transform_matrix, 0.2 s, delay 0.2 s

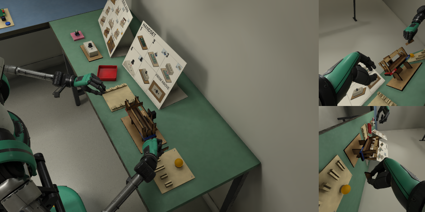R 576 -242 153, 74 8 -67, 2 99 15, 0, tips 15 39 124, 16 54 126, 6 44 67, -10 41 60, -22 41 55. L 486 185 158, 64 -53 -56, -42 37 -83, 14, tips 15 -32 124, 24 -61 126, 7 -62 126, -10 -41 66, -21 -39 59. Base. Camera 183 -857 1266, 35 56 -75, 87 -49 4
right matrix: -0.673 0.019 0.740 0.576 0.120 0.989 0.085 -0.242 -0.730 0.146 -0.668 0.153; gripper: 0.000; thumb: 0.015 0.039 0.124; index: 0.016 0.054 0.126; middle: 0.006 0.044 0.067; ring: -0.010 0.041 0.060; little: -0.022 0.041 0.055
left matrix: -0.643 -0.425 0.637 0.486 -0.766 0.368 -0.528 0.185 -0.010 -0.827 -0.562 0.158; gripper: 0.014; thumb: 0.015 -0.032 0.124; index: 0.024 -0.061 0.126; middle: 0.007 -0.062 0.126; ring: -0.010 -0.041 0.066; little: -0.021 -0.039 0.059
base: 0.000 0.000 0.000

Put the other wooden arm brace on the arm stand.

right matrix: -0.671 0.016 0.741 0.586 0.122 0.989 0.089 -0.154 -0.732 0.150 -0.665 0.188; thumb: 0.016 0.043 0.123; index: 0.017 0.047 0.124; ring: -0.011 0.041 0.060; little: -0.021 0.041 0.054
left matrix: -0.643 -0.425 0.637 0.486 -0.766 0.368 -0.528 0.186 -0.010 -0.827 -0.562 0.158; ring: -0.010 -0.041 0.065
